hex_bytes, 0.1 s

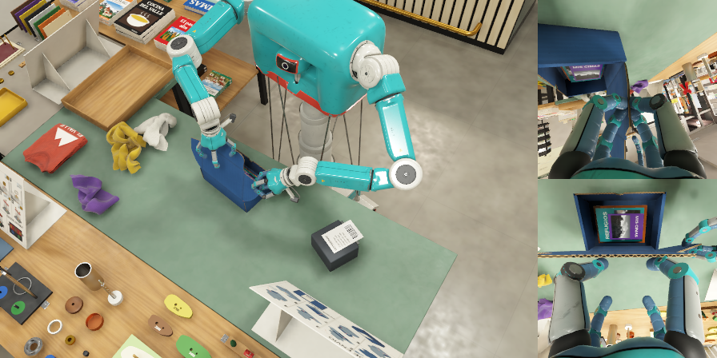R -271 1239 958, -1 100 1, 2 1 -100, 70, tips 0 -42 123, 42 0 123, 0 42 123, -42 0 123. L -154 1341 890, -80 58 14, 10 36 -93, 4, tips 0 9 120, 7 0 119, 0 -8 121, -8 0 120. Base. Camera 1501, -7 82 57, 100 8 0

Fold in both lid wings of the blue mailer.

8657A585F7CC7C680170D800800800800800800800800800800800800800800800800800800FFF800800800800800800800800800800800800800800800
